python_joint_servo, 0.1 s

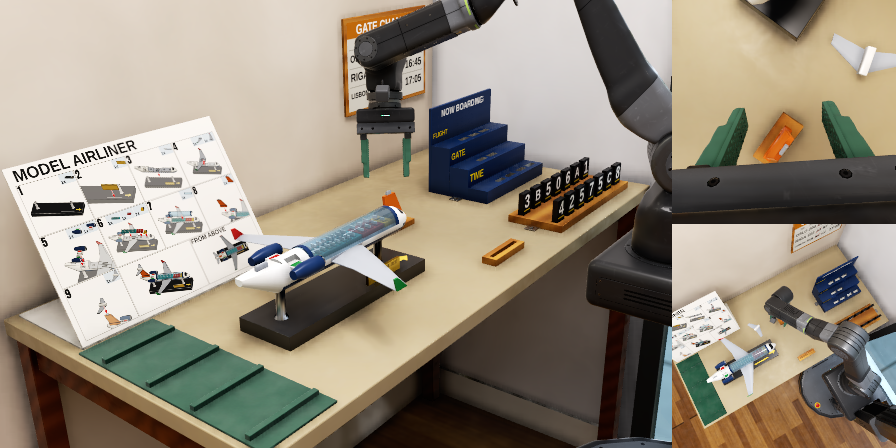R joints -24 41 72 17 73 68, 549 216 145, -18 22 -96, 77 64 1, 66. Torso joints 422. Base. Camera -342 1382 596, 62 -70 -36, -76 -65 -4
arm.servo_j([-0.418, 0.709, 1.253, 0.292, 1.267, 1.190])
arm.gripper.move(0.066)
torso.move(0.422)
base.move(0.000, 0.000, 0.000)

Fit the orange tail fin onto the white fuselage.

arm.servo_j([-0.332, 0.697, 1.283, 0.371, 1.206, 1.364])
